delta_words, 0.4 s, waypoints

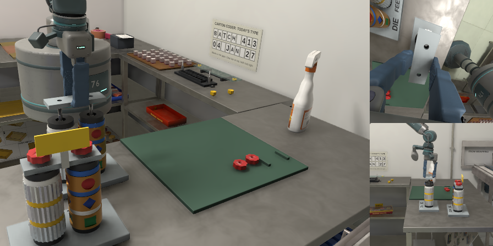R -232 264 713, -6 100 7, -57 -9 82, 41. Camera 477, 3 41 91, 100 -7 0

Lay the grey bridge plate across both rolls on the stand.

R left 1 down 1 near 1 tipaway 0 close 10
